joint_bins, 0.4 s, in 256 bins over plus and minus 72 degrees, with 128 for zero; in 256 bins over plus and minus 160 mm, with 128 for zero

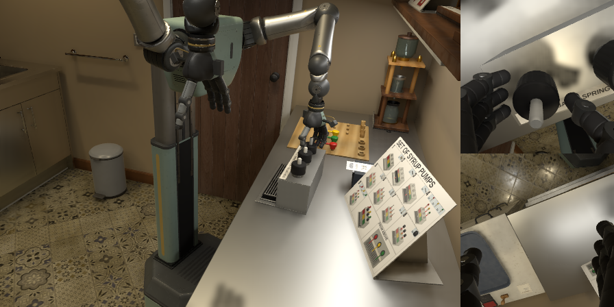R joints -10 140 6 94 -76 48 18, 449 -500 1320, 0 0 -100, 0 100 0, 126, tips 0 -75 145, 23 74 147, 0 74 147, -23 74 147. L joints 111 25 -127 111 -58 9 -114, 483 135 1018, 0 0 -100, -27 -96 0, 65, tips 0 41 145, 23 -38 146, 0 -42 147, -23 -39 146. Torso joints 858. Base. Camera 974 -1141 1626, -51 74 -44, 82 58 3

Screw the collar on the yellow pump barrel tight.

128 128 128 128 128 128 128 255 128 128 128 128 128 128 128 128 128 128 128 128 130 128 129 129 127 130 129 128 128 128 128 128 128 128 128 129 128 128 128 129 128 128 128 128
